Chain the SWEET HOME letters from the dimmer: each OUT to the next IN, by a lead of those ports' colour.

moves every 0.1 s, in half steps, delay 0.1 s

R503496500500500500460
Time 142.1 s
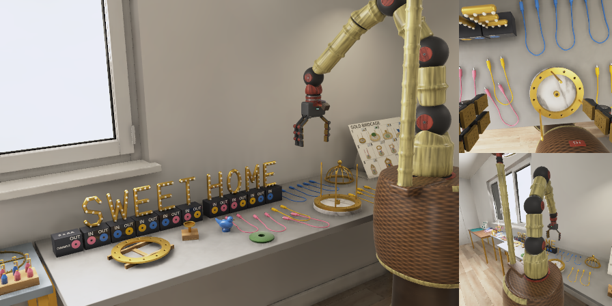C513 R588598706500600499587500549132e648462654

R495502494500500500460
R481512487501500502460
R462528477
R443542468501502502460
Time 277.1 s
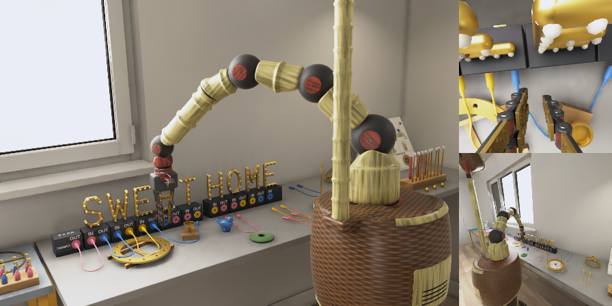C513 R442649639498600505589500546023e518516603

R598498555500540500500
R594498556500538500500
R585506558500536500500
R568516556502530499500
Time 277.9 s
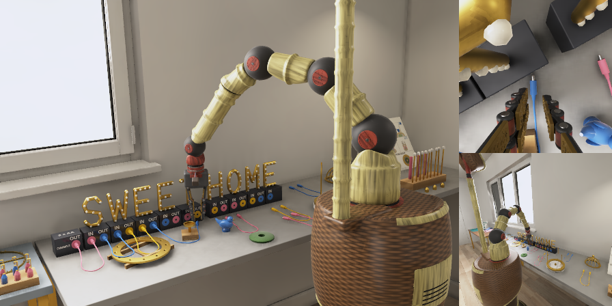C513 R468655659499600505600500509023e530510615

R503494500500500500500
hold
hold
hold
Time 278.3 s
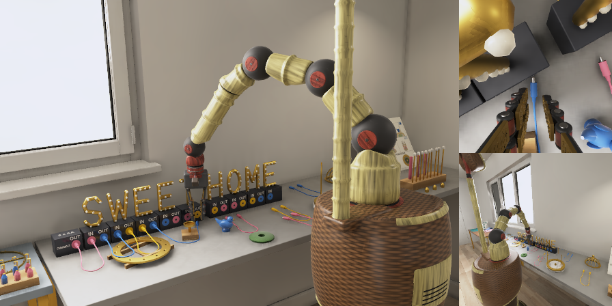C513 R468655659499600505600500509023e530510616

hold
R499512498
R498526497500502500500
R499534498
R500526500
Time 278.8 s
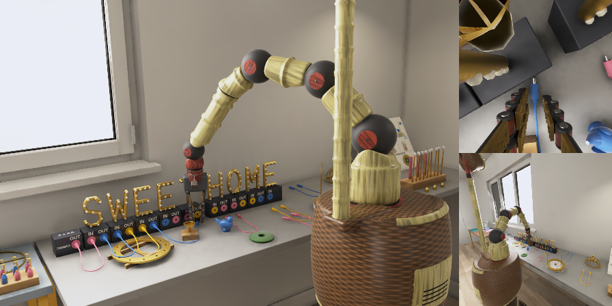C513 R467659659500600505600500508023e528513617

R503514500
hold
R504500499
R503500498500500500478
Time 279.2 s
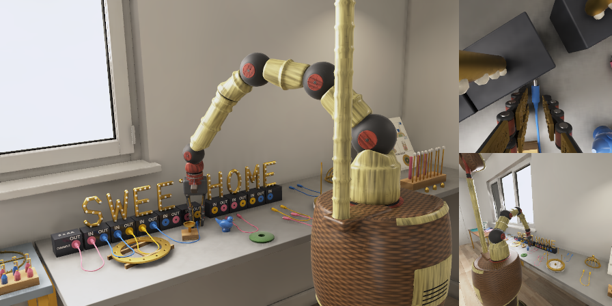C513 R467661659499600505600500508023e527515617

hold
hold
R504500499
hold
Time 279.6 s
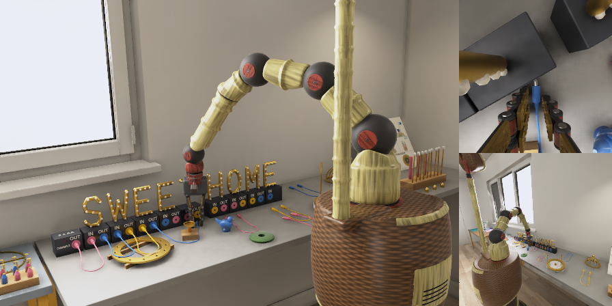C513 R466662659499600505600500508017e527515617

hold
hold
hold
hold
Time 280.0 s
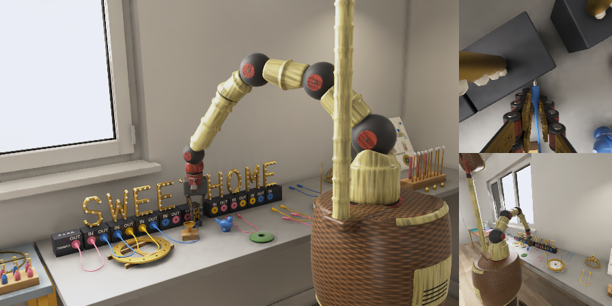C513 R467662659499600505600500508011e527515618

hold
R503480490500496500500
R501458482500488500500
R497426470500480500500
R497406457500474500500
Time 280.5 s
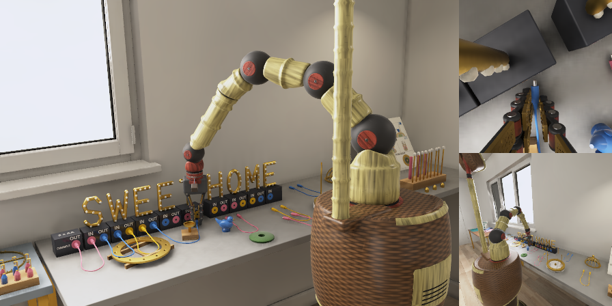C513 R466659658499600505599500511010e528512616

R494392449500470500500
R492388443499466498500
R491386439499466498500
R489388437499466498500
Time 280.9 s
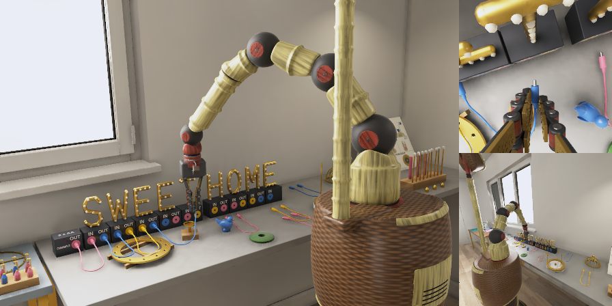C513 R465639648498600505595501531010e534498607

R478394439499468498500
R462410448499472498500
R432460474499482498500
R413520502
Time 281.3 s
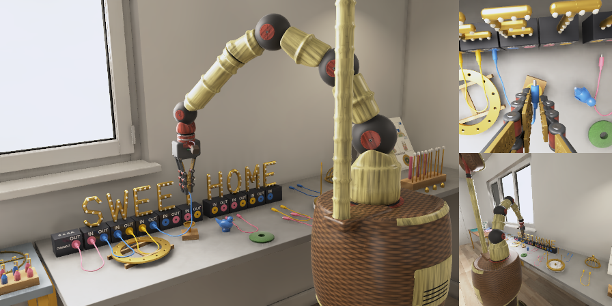C513 R461618636497600505586500552010e539486597

R428578518
R457606523
R485614519
R495608516
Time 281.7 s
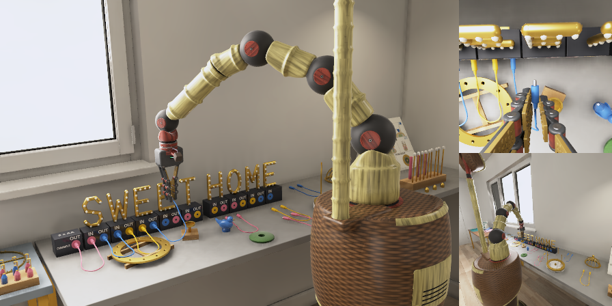C513 R446630638499600504584499554010e527500601

R495590514
R494574515
R494554515
R497540512
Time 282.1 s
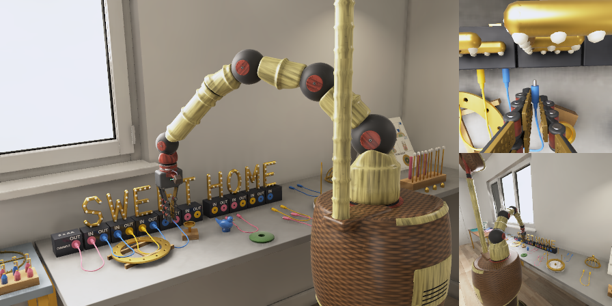C513 R444649641498600504584500554010e520513605

R498520507
hold
hold
hold
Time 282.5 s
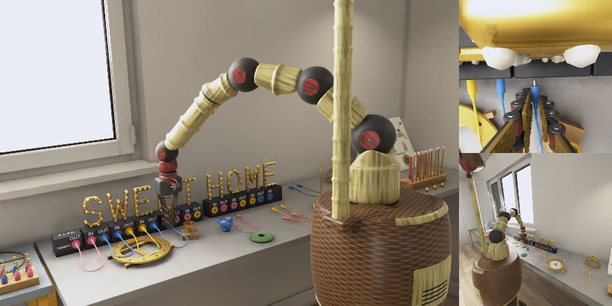C513 R443655643497600504584500554010e518518607

R500494503
R498494507497500500500
R496494511
R496496511
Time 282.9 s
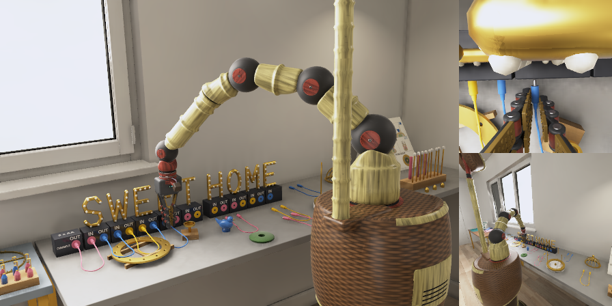C513 R442655644498600504584500554010e518519607

R495494509
R495492509
R494492512
R491490515
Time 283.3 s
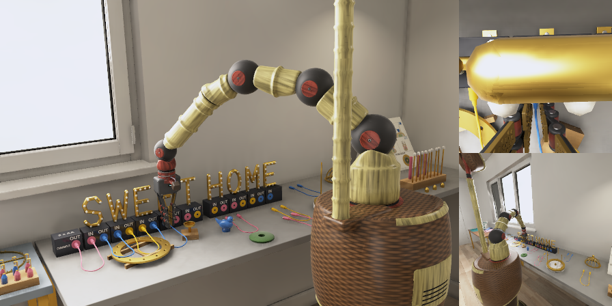C513 R441655645498600503584500554010e517520608

R489490516
R487488520
hold
hold
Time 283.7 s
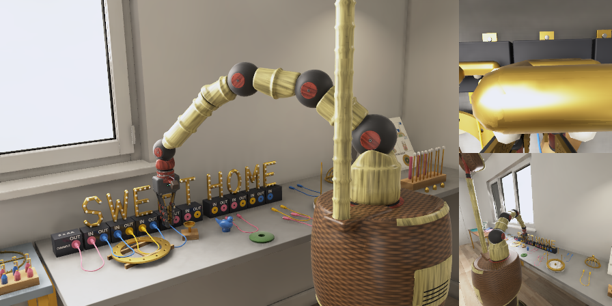C513 R441655647499600502584500554010e517522609

R496490505
R501494502
R503494498
R506496495
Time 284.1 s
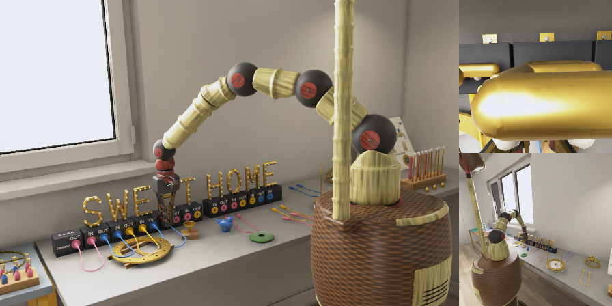C513 R441655647498600502584500554010e517522609

hold
R506494495
hold
hold
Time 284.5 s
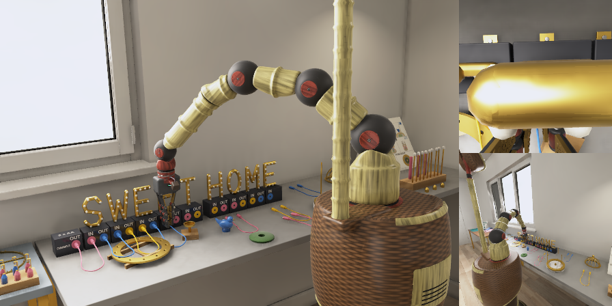C513 R441655647497600503584500554010e517521609

R503494498
hold
hold
hold
R505494496500500500512
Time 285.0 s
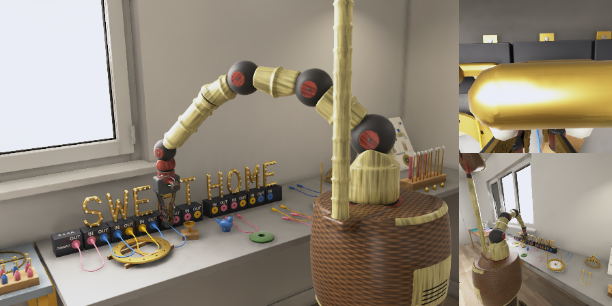C513 R441655647498600503584500554010e517521609

hold
R506494495
hold
hold
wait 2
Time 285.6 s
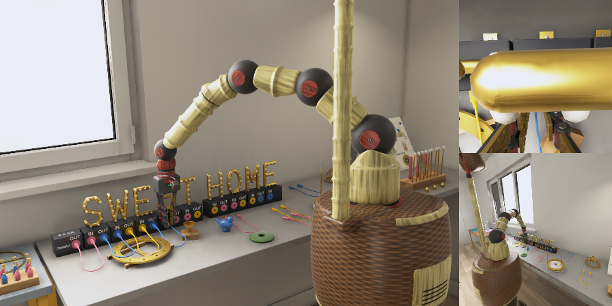C513 R441655646498600503584500554023e518520608

hold
hold
hold
R506478498
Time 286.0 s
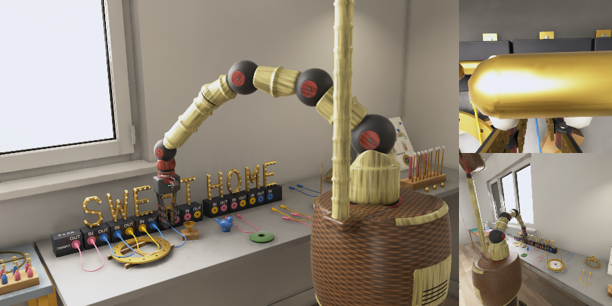C513 R441655646498600503584500554023e518520608

R513456497
R530432500
R555424503500496500500
R588438513500492500500
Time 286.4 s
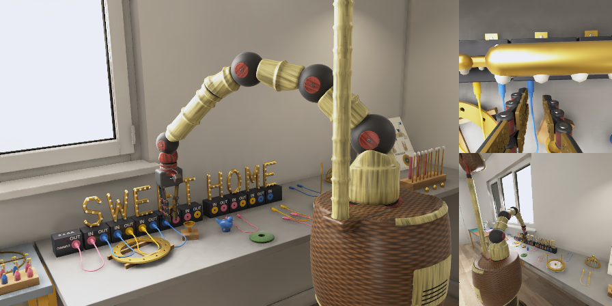C513 R445646646497600503584500554023e521514608

R614462520500488500500
R631486525499486498500
R629494526500486500500
R629498526502486499500
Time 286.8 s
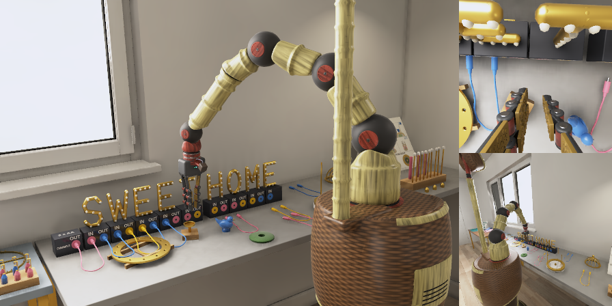C513 R468640650496600503579501561023e534499609

R631498525500486497500
R632496527500486497500
R632496527499486498500
R632496527500486500500
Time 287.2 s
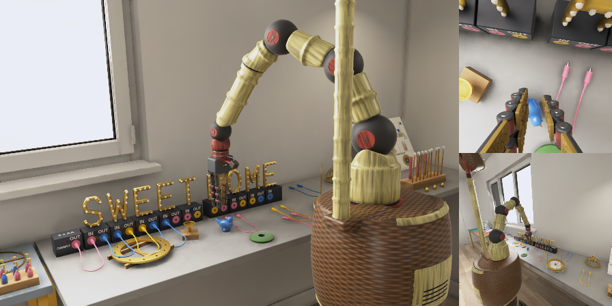C513 R494640655496600503572501569023e547491612

R631498525502486499500
R629498526500486497500
R629498526500486497500
R630496528500488497500
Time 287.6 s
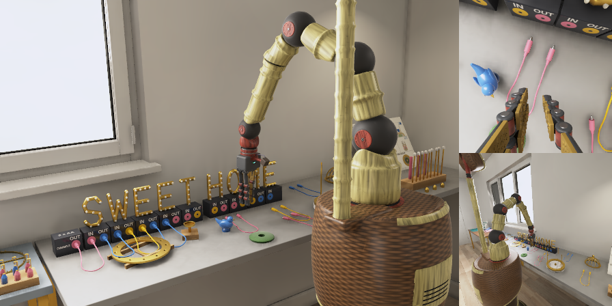C513 R520640661495600503565501576023e561485615

R632498527502488499500
R629504526502486499500
R625518524502486499500
R599544520500490497500
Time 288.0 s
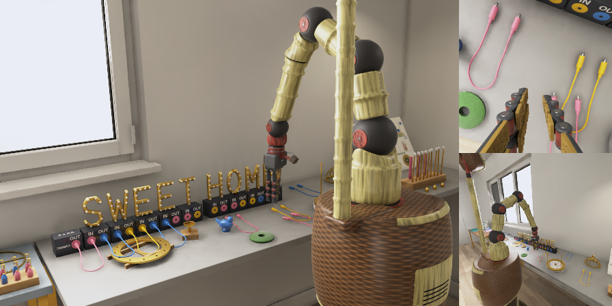C513 R546641666494600503557501582023e575481619

R567564514
R535566506
R512548503
R503524498
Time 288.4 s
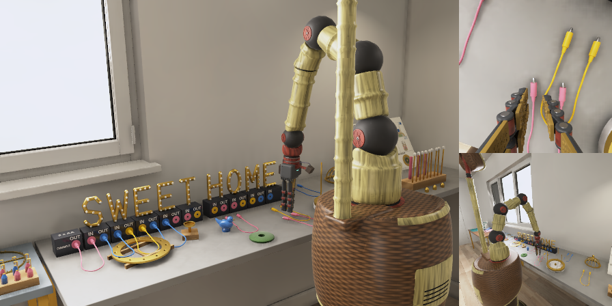C513 R558653669495600502555501584023e580488628

hold
hold
hold
R501498502
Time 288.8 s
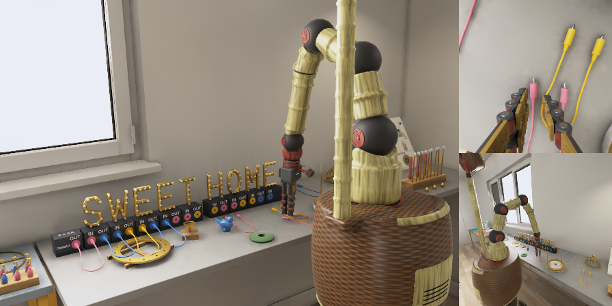C513 R558655668496600503555500584023e579490629

hold
R501498502
R500500500
hold
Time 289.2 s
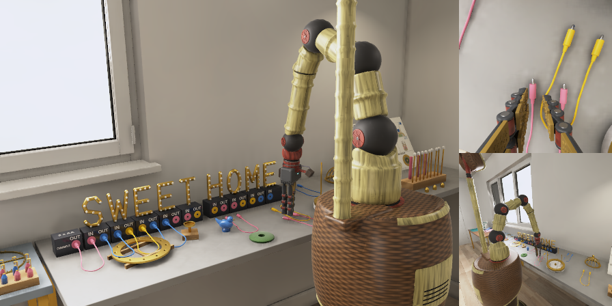C513 R558655669496600503555500584023e579490630

R500498500
hold
hold
R502508493500506500500
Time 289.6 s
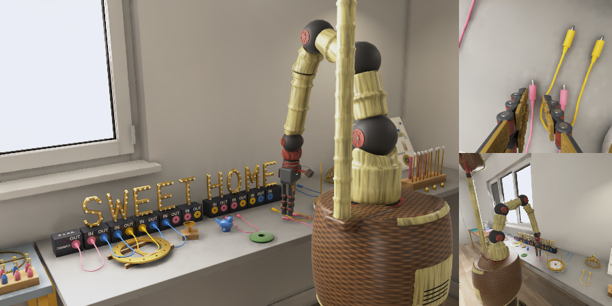C513 R558655669496600503555500584023e578491630

R501520489500512500500
R501528489
R501526494
R502516496
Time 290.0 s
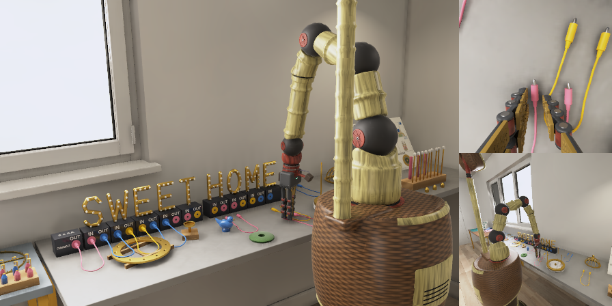C513 R558660668496600503559500580023e577493631

hold
R502500496500500500478
hold
hold
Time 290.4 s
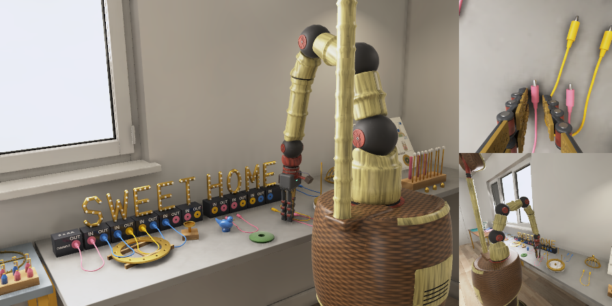C513 R558661668496600503559500580023e576495632

hold
hold
hold
hold
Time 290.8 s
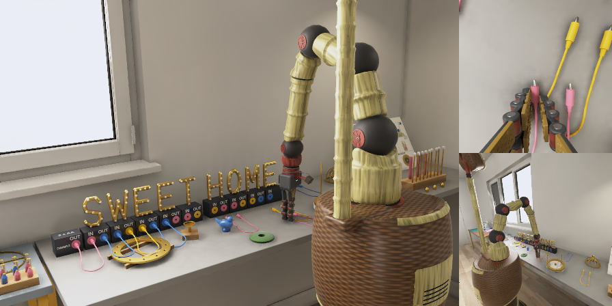C513 R558661668496600503559500580011e576495632

hold
hold
hold
R502486499
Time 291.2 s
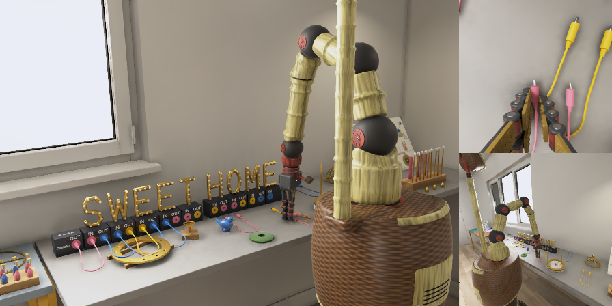C513 R558661667496600503559500580011e576495632

R502472499
R500444503501502502500
R499418506
R498390520500508500500
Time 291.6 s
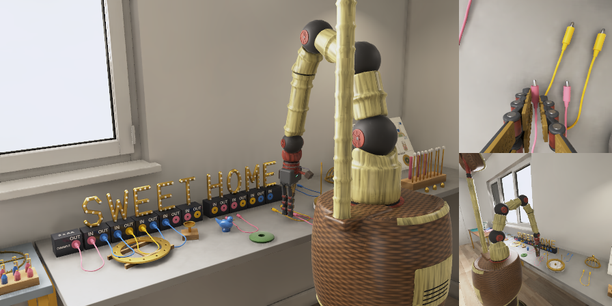C513 R558654668496600504560500580011e578491629

R496376534497516500500
R493368553497522500500
R490366566500528500500
R490364571500530500500
